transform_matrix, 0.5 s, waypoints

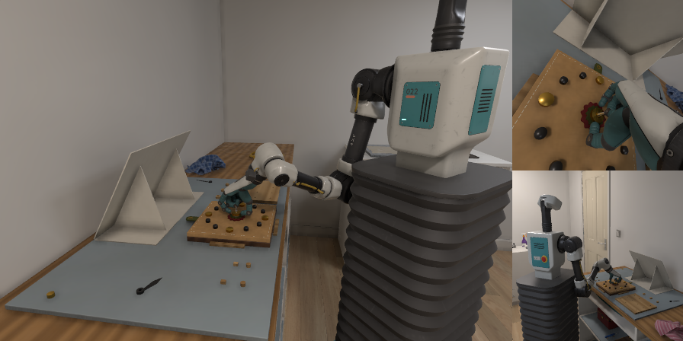R 410 -339 46, 0 0 -100, 62 -78 0, 19, tips 17 23 107, 17 70 108, 7 43 73, -10 40 64, -22 40 57. Base. Camera 775 398 434, -49 -82 -28, -86 51 0
matrix: 0.782 0.624 0.000 0.410 0.624 -0.782 -0.004 -0.339 -0.003 0.003 -1.000 0.046; gripper: 0.019; thumb: 0.017 0.023 0.107; index: 0.017 0.070 0.108; middle: 0.007 0.043 0.073; ring: -0.010 0.040 0.064; little: -0.022 0.040 0.057
base: 0.000 0.000 0.000

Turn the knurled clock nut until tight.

matrix: -0.088 0.996 0.001 0.411 0.996 0.088 -0.001 -0.340 -0.001 0.001 -1.000 0.047; gripper: 0.020; thumb: 0.017 0.023 0.106; index: 0.017 0.071 0.108; middle: 0.007 0.044 0.074; ring: -0.010 0.040 0.066; little: -0.021 0.039 0.059
